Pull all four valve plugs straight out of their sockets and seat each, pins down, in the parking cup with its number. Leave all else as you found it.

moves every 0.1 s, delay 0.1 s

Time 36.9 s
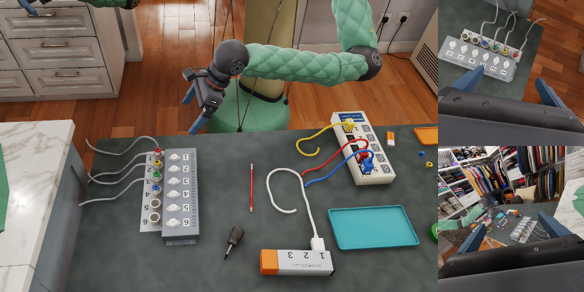C550 R393610465567511427426513434110e405668603 L479669417447584489479500598110e617660475

hold
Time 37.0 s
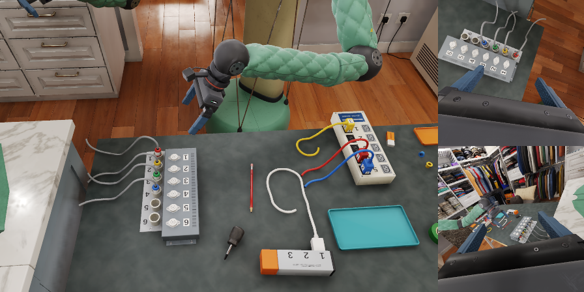C550 R393610465567511427426513434110e405668603 L479669417447584489479500598110e617660474

done
